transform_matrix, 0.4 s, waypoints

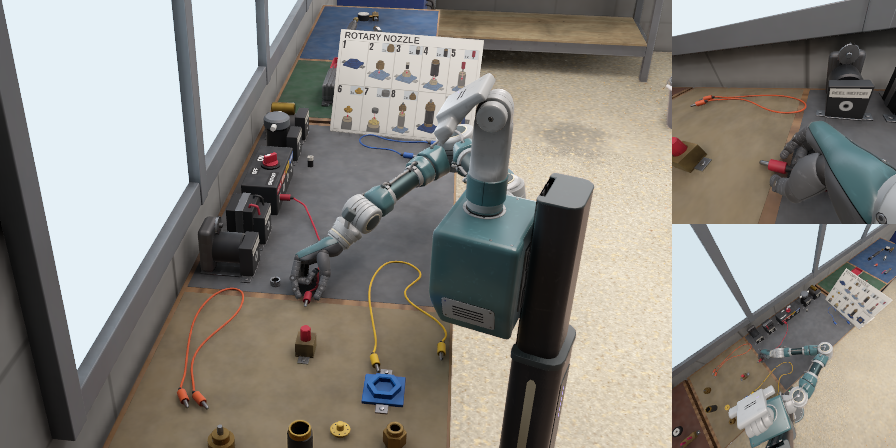R 431 6 14, -23 65 -72, 95 32 -1, 15, tips 16 26 125, 15 68 125, 7 44 74, -10 40 66, -21 39 59. Base. Camera -313 1356 1128, 38 -77 -52, -89 -45 0
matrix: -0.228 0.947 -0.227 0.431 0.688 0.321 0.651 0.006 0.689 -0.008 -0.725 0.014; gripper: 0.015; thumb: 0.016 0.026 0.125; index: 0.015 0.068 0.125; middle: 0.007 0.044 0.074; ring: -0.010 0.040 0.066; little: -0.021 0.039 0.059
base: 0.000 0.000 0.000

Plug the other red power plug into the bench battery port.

matrix: -0.224 0.950 -0.219 0.431 0.695 0.313 0.648 0.006 0.684 -0.007 -0.730 0.013; gripper: 0.004; thumb: 0.015 0.034 0.125; index: 0.015 0.060 0.126
